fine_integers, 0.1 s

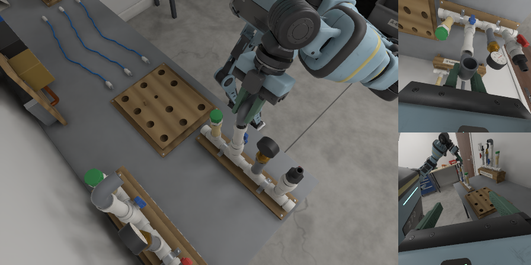R 392 -231 1147, 20 96 -18, 98 -21 -1, 110. L 514 408 1149, 44 5 -89, -10 99 0, 26. Base. Camera 754 592 1637, -24 -38 -89, -79 61 -5
39224,-23066,114737,-15053,-12171,-12528,11000,51436,40781,114854,-1336,26761,336,2617,0,0,0

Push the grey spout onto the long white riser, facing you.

39233,-23062,114730,-15054,-12169,-12527,11000,51532,40810,113855,-1341,26761,336,93,-8,15,-1
